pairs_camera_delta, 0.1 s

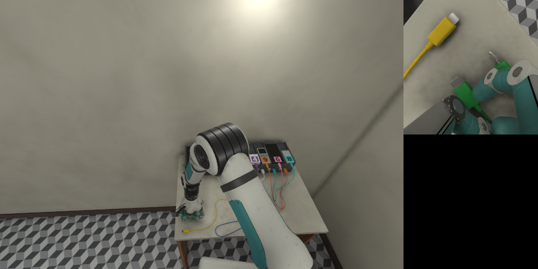R -50 406 911, -2 86 51, 9 -50 86, 39, tips 0 28 100, 14 -3 133, 16 22 108, -16 22 108, -15 -2 133. Base. Camera 921, 0 -73 -69

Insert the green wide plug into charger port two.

position x=+1 y=-2 z=-2 grip=-1 thumb thumb_x=+0 thumb_y=+0 thumb_z=+0 index index_x=-4 index_y=+1 index_z=-2 middle middle_x=+0 middle_y=+0 middle_z=+0 ring ring_x=+0 ring_y=+0 ring_z=+0 little little_x=+5 little_y=+0 little_z=-3
